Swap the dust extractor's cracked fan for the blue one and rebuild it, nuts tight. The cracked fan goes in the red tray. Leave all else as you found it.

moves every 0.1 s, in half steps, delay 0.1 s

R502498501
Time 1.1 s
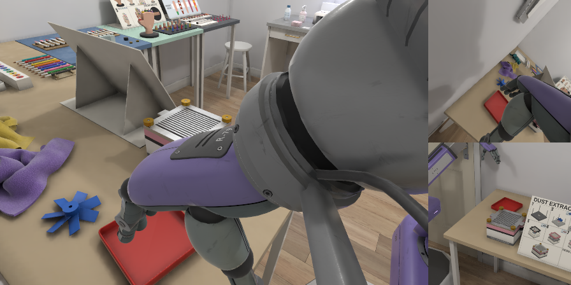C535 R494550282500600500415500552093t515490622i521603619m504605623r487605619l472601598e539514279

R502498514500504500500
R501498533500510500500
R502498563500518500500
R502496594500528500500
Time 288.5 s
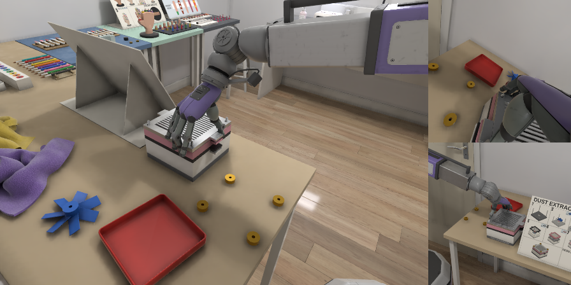C535 R495589377505600492425498434093t517480617i521601620m504594623r488600620l472603597e532534389

hold
Ri500502500l500497502
hold
hold
Ri500499501l500498501
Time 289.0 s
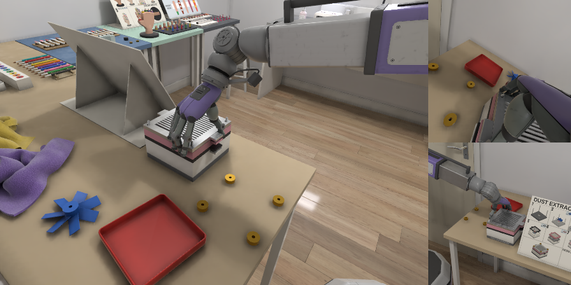C535 R495589377504600492425498434093t517480617i521600620m504594623r488600620l472599600e532534389

Ri500496501l500497502
Ri500496501
Ri500496501l500498501
Rl500497502
Rl500496502
Ri500498501
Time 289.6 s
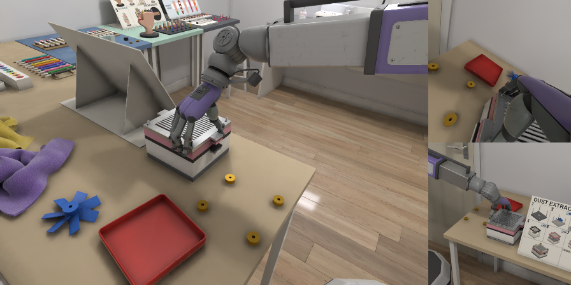C535 R495589377504600492425498434093t517480617i521595622m504594623r488600620l472594602e532534389

Rl500496502
Ri500497501l500496502
Ri500496501
Ri500495501l500496502
Rt499510503m500497500r500499500l500497501
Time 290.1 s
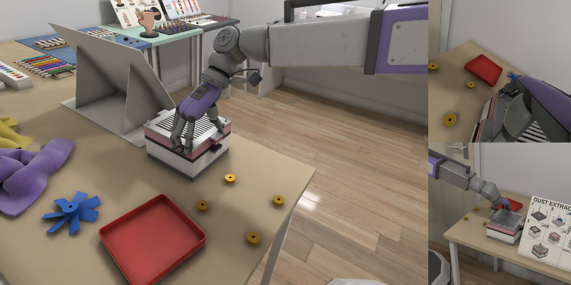C535 R495589377504600492425498434093t517480617i521592622m504594623r488600620l472591603e532534389

Rt500530506i499486501m500491500r500496501
Rt502549504i499475500m500485499r500494501
Rt502553501i499470500m500483499r500493501
Ri499469500m500482499r500492501
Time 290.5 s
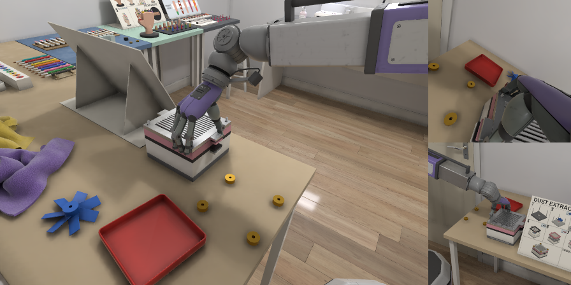C535 R495589377504600493425499433092t517485620i521591622m504594623r488599620l472590604e532534389

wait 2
Rt501551499r500493501
hold
R502500499501502502500
R502498499505500504500
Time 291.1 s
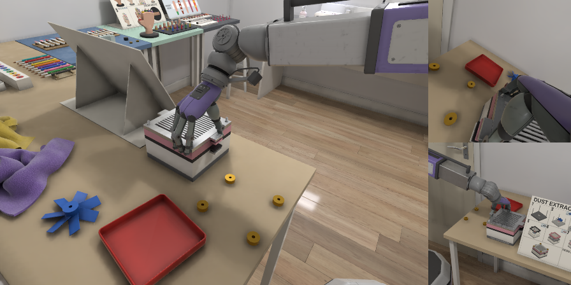C535 R495589377505600493426499433092t517485620i522591622m504593623r488598620l472590604e531534389

R504496500509498506500t500550499i499469499r500492501
R506492499510496508500
R506488499510496508500
R504486500509496506500t498548499i499467499r501492501
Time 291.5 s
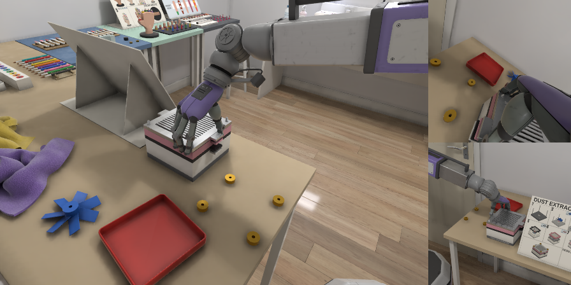C535 R495588377501600499427500431092t518486621i521592622m504594623r487598620l472589604e533533386

R504486500
R503488501
R503492501t496547499m501481498
hold
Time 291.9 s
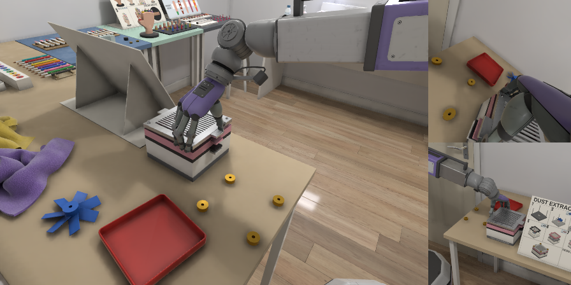C535 R496586377499600502428501430092t519486621i520592622m504594623r488597620l472589604e534531385

hold
Rt495546499m500481498r501492501
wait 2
Rt494546499i501467499
hold
Rt493545499
hold
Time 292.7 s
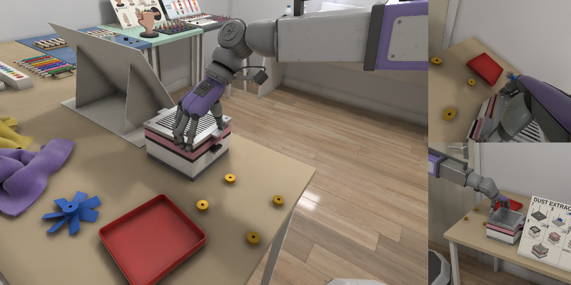C535 R496586377499600502428501431092t518486621i521592622m504594623r488597620l472589604e534531385

hold
R503494501
R503490501502498503500
R503482501t493544499i500467499r500491501
R502476499502500503500
R502472499504500502500
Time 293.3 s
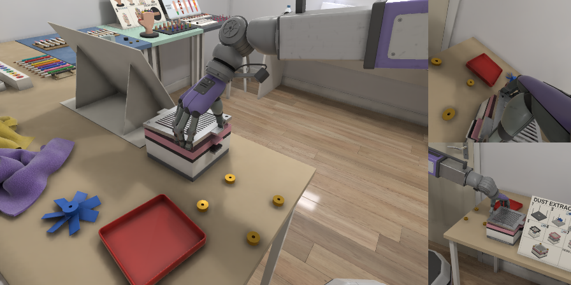C535 R496584377498600502428500430092t517486621i521592622m504594623r488597620l472589604e535529385

R503470501
R503468501
R503472501
R503480501
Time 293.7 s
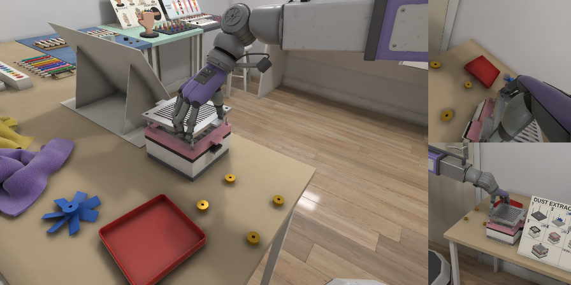C535 R496578377498600503428500430092t516487621i521592622m504594623r488598619l472589604e535525384

R503486501
Rt496543499m500480498r500489502
hold
hold
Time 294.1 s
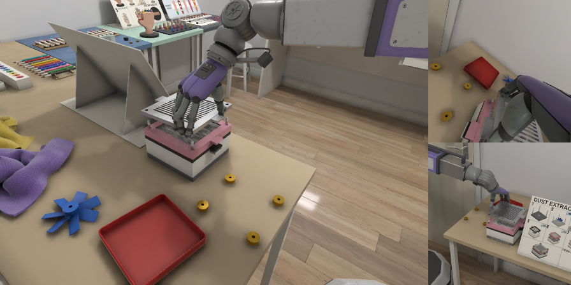C535 R496576377498600503428500430092t516487621i521592622m505594623r488598620l472589604e535522384

Rt497543500r499490501
hold
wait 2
R502496499502502503500
R503496498506504506500
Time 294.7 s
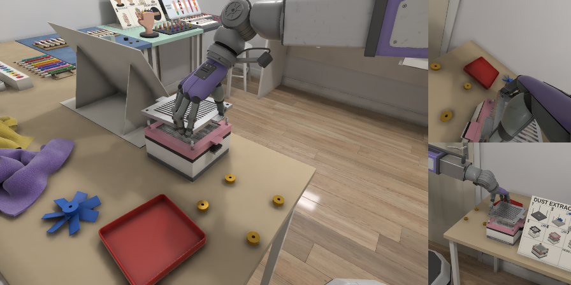C535 R496576377498600503428500430092t516486621i521592622m505594623r488597620l472589604e535522384

R506496499506512506500
R506496499505520504500
R508496498502528503500t498544500i500466499
R507496496502532503500
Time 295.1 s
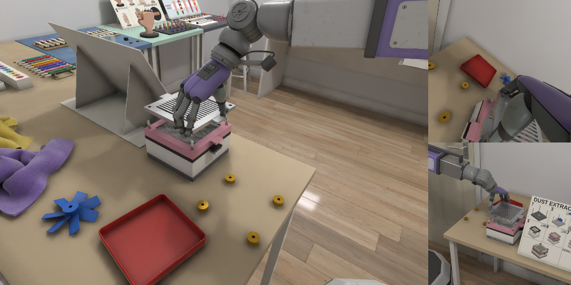C535 R496576377495600506421500439092t516486621i521592622m504594623r488597620l472589604e540522380

R507496496502534503500
R507496496503534501500
R510496496502534499500
R508498498501534502500
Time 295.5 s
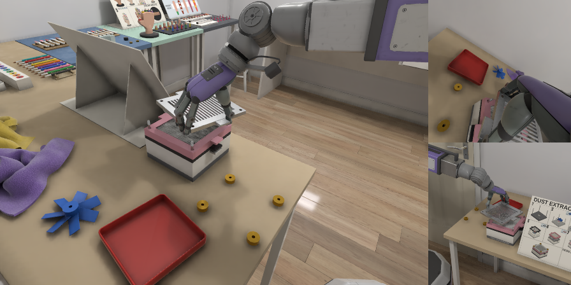C535 R497576377496600508409499458092t518486621i521592622m504594623r488597620l472589604e544522375

R508498498501536502500
R507496496503536501500
R507496496503534501500
R508496498503534501500
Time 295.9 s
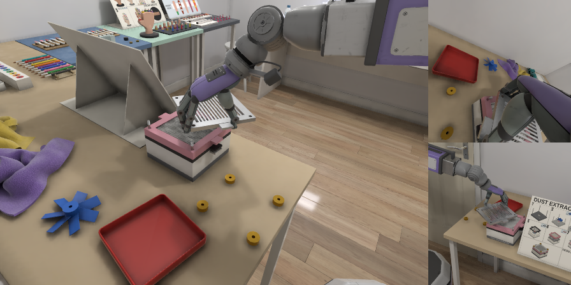C535 R499576376498600509401499486092t518486621i521592622m504594623r488597620l472589604e549522366

R508496498503534501500
R507496496502534499500
R508496498500536500500
R508496498501534502500
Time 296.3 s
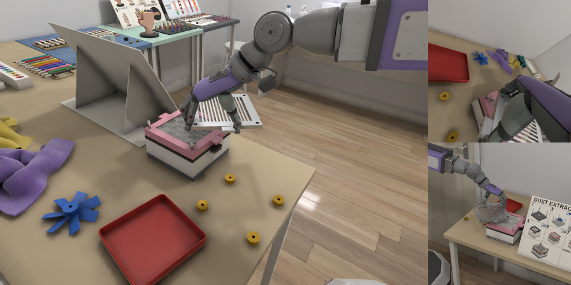C535 R500576375500600509400499509092t518486621i521592622m504594623r488597620l472589604e550522361

R508498498503534501500
R507498496502536499500
R505496497502536499500
R506496499502534499500
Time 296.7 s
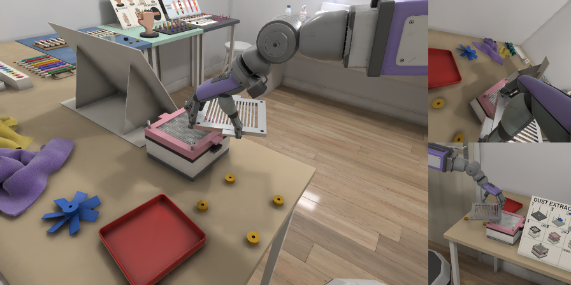C535 R501576375502600508406499534092t518486621i521592622m504594623r488597620l472589604e550522355

R508498498502534499500t496545500m500482499
R508498498502536499500
R508496498502536499500
R506496499502534499500
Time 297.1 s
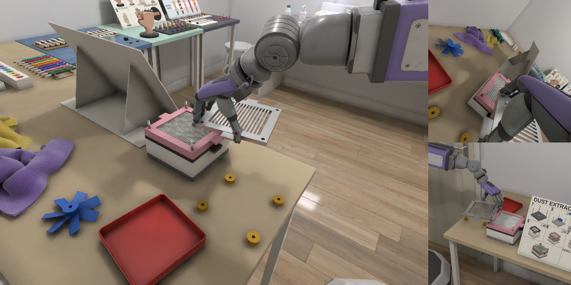C535 R502576374504600508418499558092t518486621i521592622m504594623r488597620l472589604e549522349

R506498499500534500500
R508498498500534500500
R508498498501534497500
R508496498501536497500
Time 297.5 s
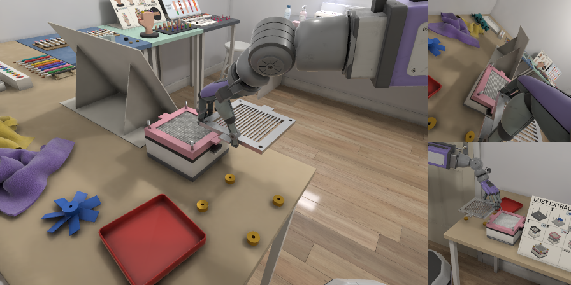C535 R504576373505600506438499578092t518486621i521592622m504594624r488597620l472589604e545522344

R505496497502536499500
R508498498500534500500
R506498499499534498500
R506498499499534498500
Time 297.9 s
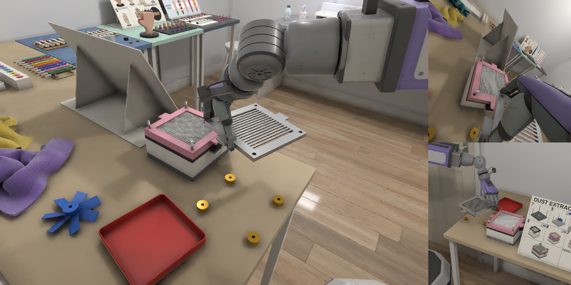C535 R505576373506600505458498591092t518486621i521592622m504594624r488597620l472589604e541522341

R506496499501536497500
R508496498501536497500
R508498498499534498500
R508498498499534498500
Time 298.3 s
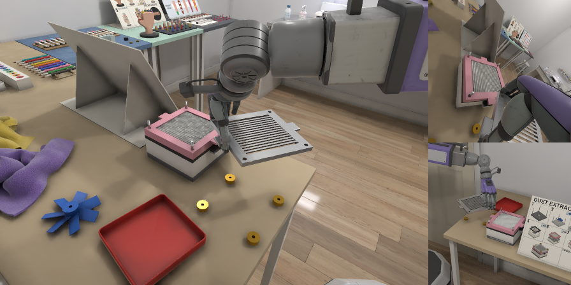C535 R506576372508600503483499599092t518486621i521592622m504594624r488597620l472589604e535522339

R509498499499534498500
R506498499499534498500
R506500499499534498500
R508502498499536498500
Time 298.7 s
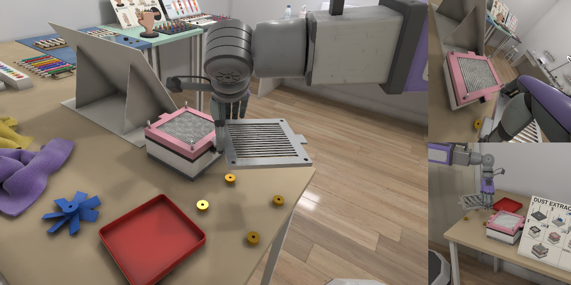C535 R507576372508600500508499600092t518486621i521592622m504594624r488597620l472589604e529522339

R509504499499536498500
R509506499499534498500
R509508499499534498500t495545499i501466499
R508510498499534498500
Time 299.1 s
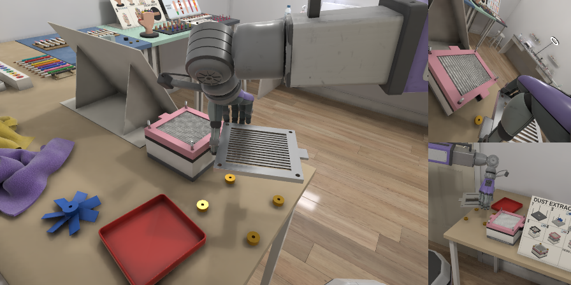C535 R509578371507600498534499594092t518486621i521592622m504594624r488597620l472589604e523524340

R506514499499534498500
R507516500499530498500
R505510501499518498500
hold
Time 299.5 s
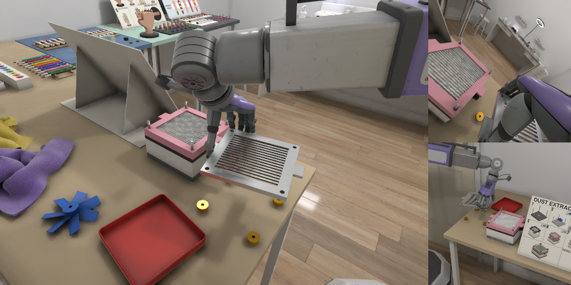C535 R510582370507600496558499582092t518486621i523592622m505594624r488597620l472589604e518527342

hold
R503498501497500499500
hold
R503496501497500499500
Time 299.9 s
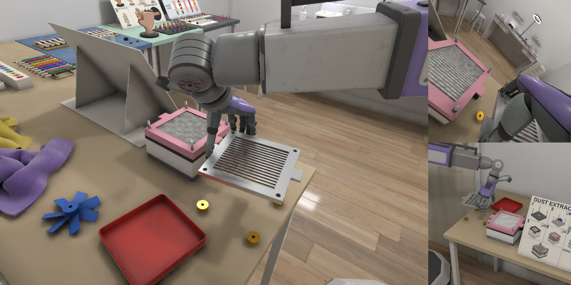C535 R510582370507600496559499581092t518486621i523592622m505594624r488597620l472589604e517527343

R502500499497502499500
R503522501497510499500
R504548500499520498500
R506568499500522500500
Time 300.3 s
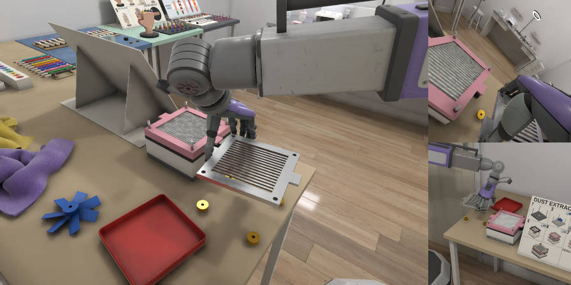C535 R510586370507600495563500578092t517486621i523592622m505594624r488597620l472589604e517529343

R504576500500518500500
R505572501499514503500t496545499i498467499r501490502
R504560500500508504500
R504544500502504503500
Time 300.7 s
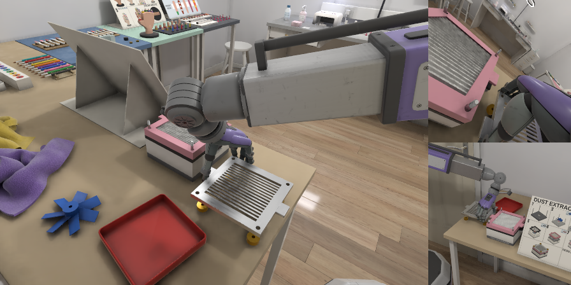C535 R511603370505600495572500569092t517486621i522592622m505594624r489597620l472589604e514545345

R503528501502502503500i499466499r500491501
R503516501
R503506501499500503500
hold
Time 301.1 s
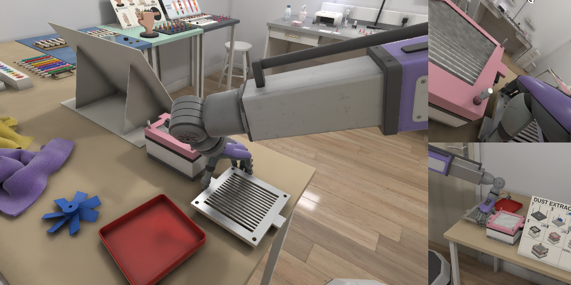C535 R511608370503600497573500568092t517486621i522592622m504594624r488597620l472589604e515549345

hold
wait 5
R503500501501500502500t499523503i500483501m500490500r500495501
Rt501500500i500499500m500499500r501500500
Rt500499500i500501500m500501500r500501500l500501500
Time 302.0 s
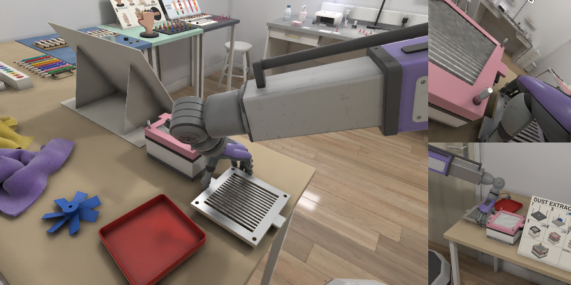C535 R511608370502600497573500568092t518486621i522592622m504594624r488597620l472589604e515549345

Rt499499499
Ri500500501m500501500r500501500l500502499
Rt499500499i500499500m500501500r500501500
Rt497496497i500504499m500505500r500503501l500504498
Rt499493495i500512496m500512498r499511497l500508496
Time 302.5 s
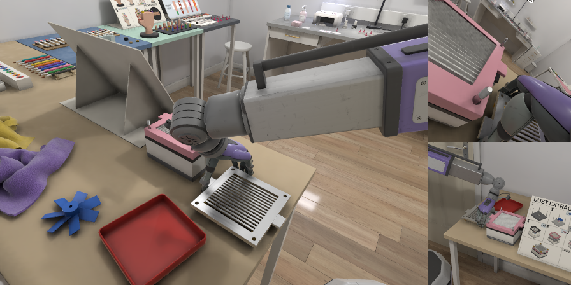C535 R511608370502600497573500568093t519483619i522595622m504597624r489600620l472591604e515549344

Rt501489493i500519491m500516495r499513495l500510495
Rt496489492i500517492m500514494r499512494l500512493
Rt497494496i500509494l500513491
Rt500497498i500501498
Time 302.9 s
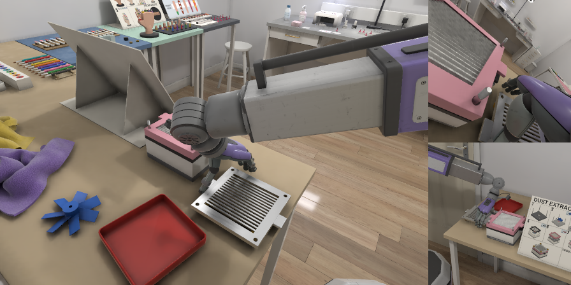C535 R511608370502600497573500568093t512473614i522614614m504613619r488614615l472603597e515549345

Rm500501499
Rt501502502
R501496502t501504502
Rt500504502
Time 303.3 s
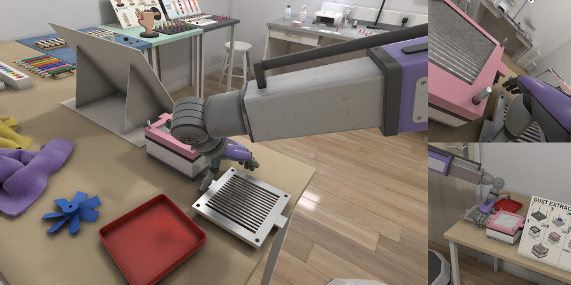C535 R511608370502600497573500568093t515472614i522613613m504615617r487615614l472611592e515549345

R501490502t500504501
R502480499t501503501
R500460500t501503501
R496434505t500503501
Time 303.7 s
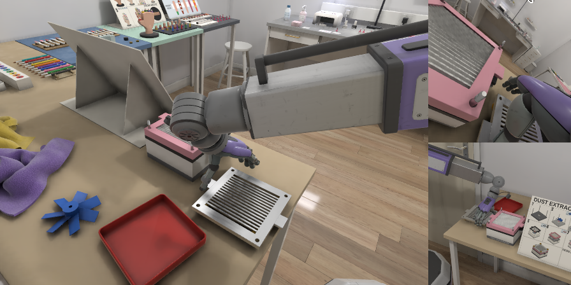C535 R511605370502600497573501568093t515478616i522613613m504615617r487615614l472611592e515548345

R489414509500496500500
R483402510500490500500
R480404513501472502500
R483422510502448503500
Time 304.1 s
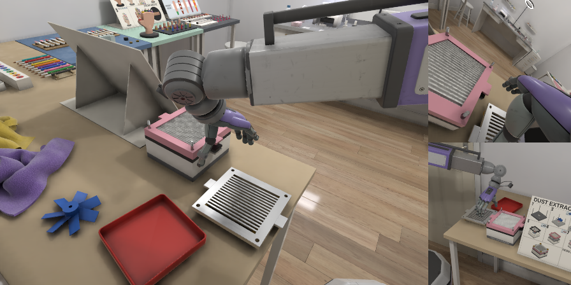C535 R508587372502600497569501573093t515480617i522613613m504615617r487615614l472611592e514533345

R486444508502424503500
R488462507503408505500
R491478508501400506500
R493490507500398507500
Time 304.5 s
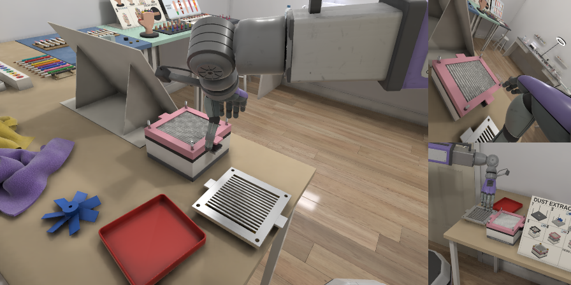C535 R504576373501600499518501598093t515480617i522613613m504615617r487615614l472611592e524522341

R493494507500396507500
R493494507498396508500
R493494507496398509500
R492494510496400509500
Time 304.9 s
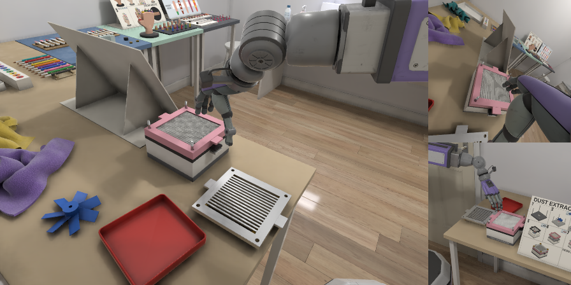C535 R502575374499600496446502584093t515480617i522613613m504615617r487615614l472611592e543521346

R492494510495402508500
R490494511494402506500
R490494511494402506500
R490494511493400504500
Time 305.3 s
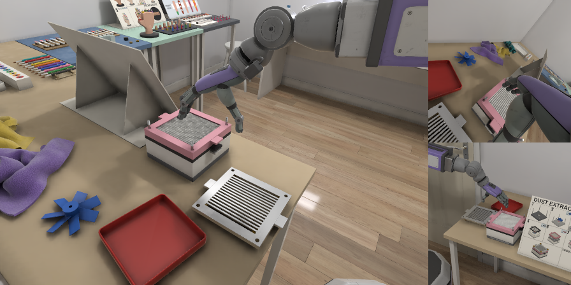C535 R499574376500600492402502518093t515480617i522613613m504615617r487615614l472611592e549520367

R487496510492400502500
R486496508491402501500
R488498507493410500500
R493504507493432500500
